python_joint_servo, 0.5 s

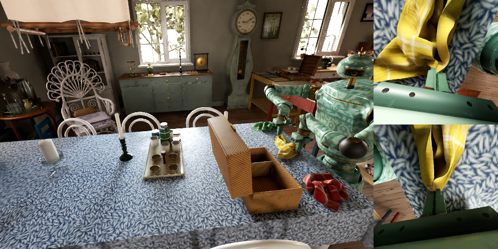R joints 102 45 -100 132 110 -100 28, 397 -158 24, 0 0 -100, 100 1 0, 2. L joints 94 26 -91 124 113 -110 44, 400 62 27, 1 -1 -100, -100 -1 -1, 2. Torso joints 181. Base. Camera 1157 922 683, -6 -90 -44, -100 9 -3
right.servo_j([1.780, 0.784, -1.738, 2.311, 1.920, -1.744, 0.496])
right.gripper.move(0.002)
left.servo_j([1.649, 0.456, -1.584, 2.157, 1.975, -1.927, 0.766])
left.gripper.move(0.002)
torso.move(0.181)
base.move(0.000, 0.000, 0.000)

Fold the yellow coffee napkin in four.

right.servo_j([1.780, 0.784, -1.739, 2.317, 1.911, -1.745, 0.503])
right.gripper.move(0.030)
left.servo_j([1.649, 0.456, -1.583, 2.156, 1.977, -1.927, 0.764])
left.gripper.move(0.001)
